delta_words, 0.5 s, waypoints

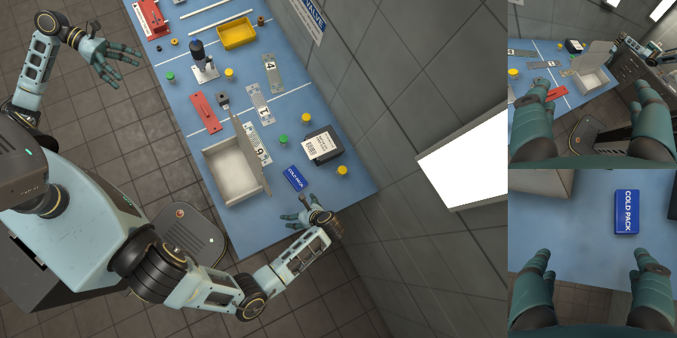R 165 1093 160, -25 91 34, 81 0 59, 112, tips 19 -66 131, 19 66 131, -19 66 131, -19 -66 131. L -383 812 545, 82 42 -39, -19 -44 -88, 112, tips 19 66 131, 19 -66 131, -19 -66 131, -19 66 131. Base. Camera 1180, 0 96 28, 100 0 0

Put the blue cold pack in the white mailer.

R near 1 tipaway 0t500500500i500500500m500500500r500500500 L near 1 tipaway 0 B591577495
